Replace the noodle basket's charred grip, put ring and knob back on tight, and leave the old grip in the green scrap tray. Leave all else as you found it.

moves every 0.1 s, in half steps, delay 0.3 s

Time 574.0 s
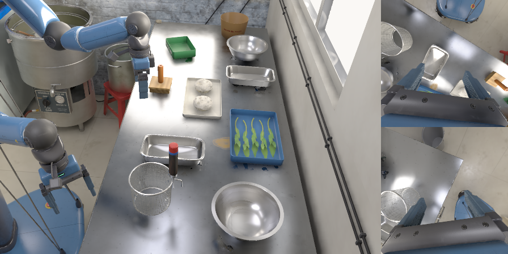C540 R431707410523597491415515450094e355674459 L466680511500600500475500597094e395647537

hold
B501497495
B505488481
B509477464
B513467450
B515461441
B516459437
B514461440
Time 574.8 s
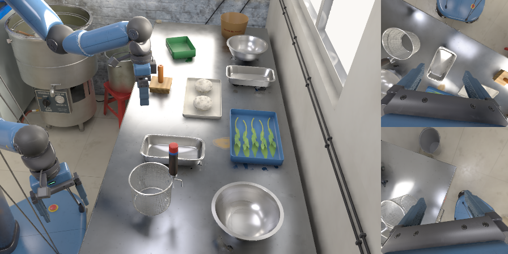C540 R426706394522597488410515459094e356674449 L471680491500600499484501599094e403647522

R495496503 B512467449
B509476462
B505487478
hold
hold
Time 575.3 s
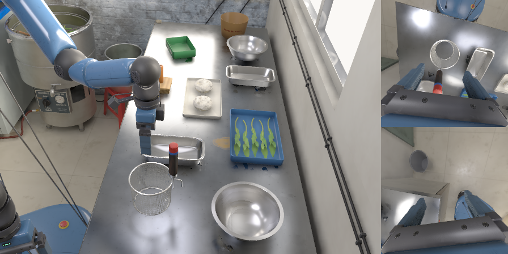C540 R413708355519597485404515479094e355674426 L478681440500600501505499600094e417647488

hold
hold
hold
hold
hold
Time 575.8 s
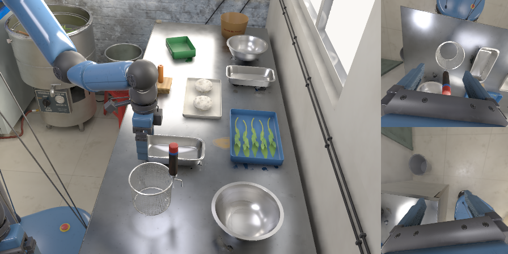C540 R412707356519597484403515480094e355674425 L477680440500600500506500600094e418647487

hold
hold
hold
E507500
E529499
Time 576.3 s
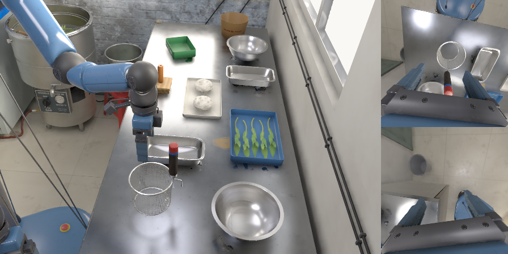C540 R412707355519597485403515480094e355674425 L477680439500600500507500600094e418647486

E562498
E592497
E609496
E607497
E586497
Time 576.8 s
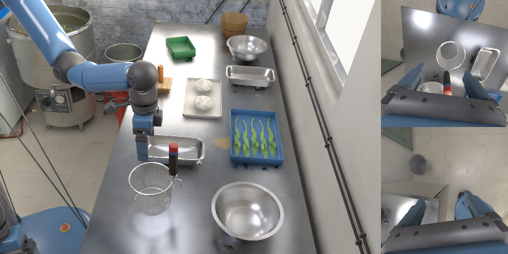C540 R412707355519597485403515480094e355674425 L477680439500600500506500600094e418647486

E553498
hold
hold
hold
hold
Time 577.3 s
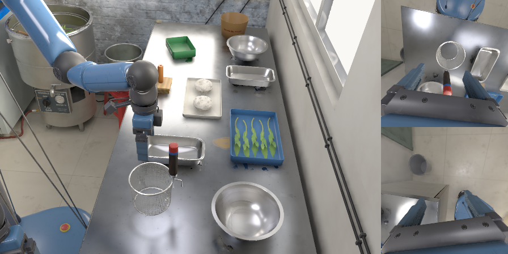C540 R412707355519597485403515480094e355674425 L477680439500600500506500600094e418647486

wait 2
R500500500508540493460 L504498500500510498460
R500500500515580487460 L508496501498520496460
R500500500517594485460 L510496503498526496460
R500498500517594485500 L512496503498532496500
R500498500519594485460 L514496503498534494500
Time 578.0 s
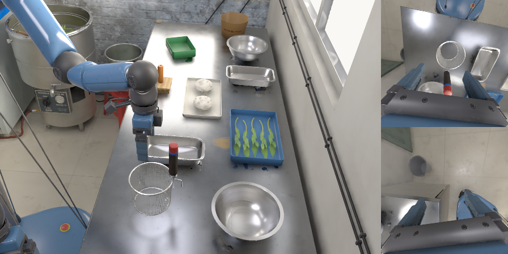C540 R412707355519597485402519501094e355674425 L478680439501600500512500599094e418647486

R500500500519594485470 L514494503498534494466
R498500500519594487500 L514494503498534494500
R498500500517594487500 L514494503500534494500
R500500500517594485500 L512496503500534496500
R502498506517588485500 L514496503500534496500
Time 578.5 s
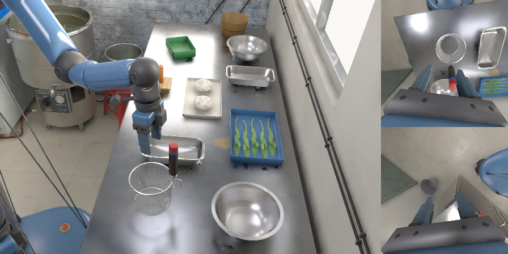C540 R412707355518597485453522585048e355674425 L482679440506600496545501589054e419647488

R516498525511554487500 L514496503502534496500
R533500550505520492500 L514496503502534496500
R549500571503506492500 L512496505502534496500
R558498584503502490500 L512496505502534498500
R558498588503502488500 L512496503502534498500
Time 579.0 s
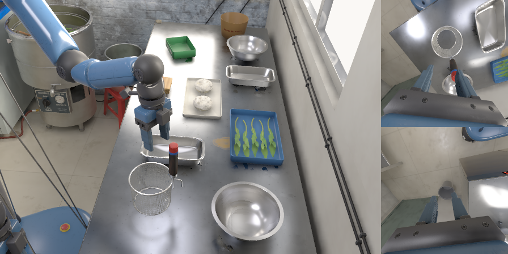C540 R414707358520597485512513598035e353674427 L486678441508600495569498572047e420646488

R560500588503502488500 L514496503504534498500
R560500588505502488500 L514496503504534500500
R562498588505502488500 L512496503504534500500
R562498588505502488500 L512498505504534500500
R562498590505502488500 L512498505504534502500
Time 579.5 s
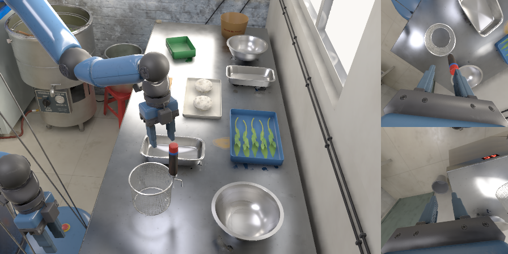C540 R432707384530595487517508598035e345673426 L490677442507600495591495542046e423643488

R560498590503504488500 L512496505504534502500
R562498590503504488500 L512496505504534502500
R562500588505502488500 L512498505504534504500
R562500588505502488500 L512498503504534504500
R560502584505502490500 L510498503504530504500
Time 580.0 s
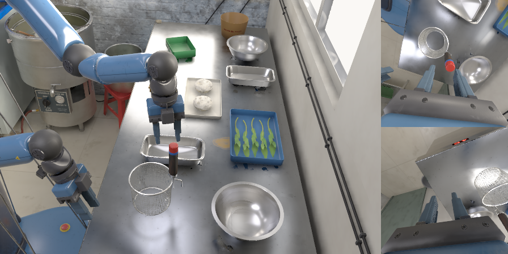C540 R447707407539591488522503598035e348674420 L493676443505600496599495513046e426640487

R557506576503502490500 L508498503502526502500
R554516561503500492500 L506498504502520502500
R545524541502500494500 L504498504502516502500
R531526522 L504498502502510502500
R521524509 L502500500500506502500
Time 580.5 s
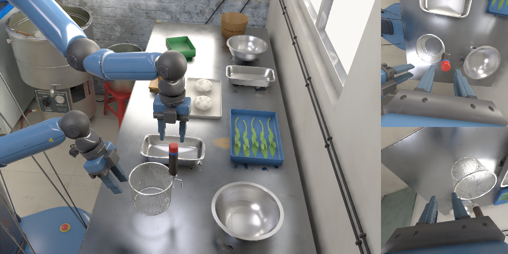C540 R465709430548587491524497597035e360675419 L496676444501600499598499483046e430635487

R510516501 L500498498500504500500
R504504500
hold
R500500500
L500500502
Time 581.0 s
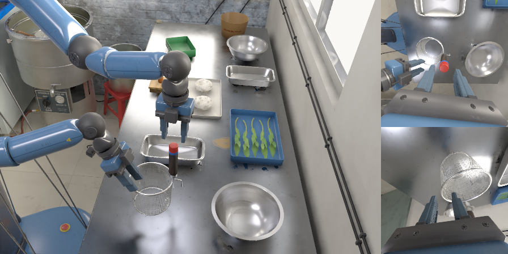C540 R470714433549587490524497597035e364674420 L497676444500600500597500476046e431634486

hold
L500500500
hold
hold
hold
R498498500
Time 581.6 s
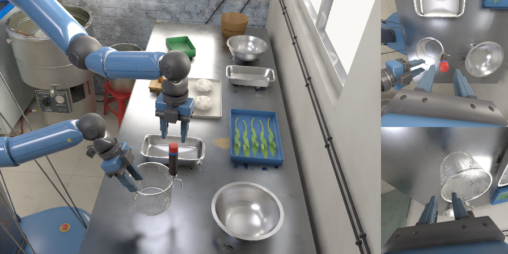C540 R470714433549587491524497597035e364674420 L497676444500600500597500476046e431634486

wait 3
R514522495502498500500 L498502498500510500500
R528548492 L498504498500518500500
R533556490500498500500 L498508498500520500500
R532554492500496500500 L500508498500520500500
R524542494 L500506498500516500500
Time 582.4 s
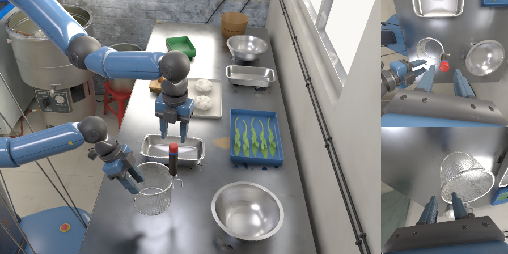C540 R473719432549587492523496597035e366674421 L497676444500600500595500470046e430634486

R514526497500500500464 L498502500500518500500
R506510500 L498500500500546500500
R500502500 L498500500500576500500
L498498500500590500500
L500500500500594500500
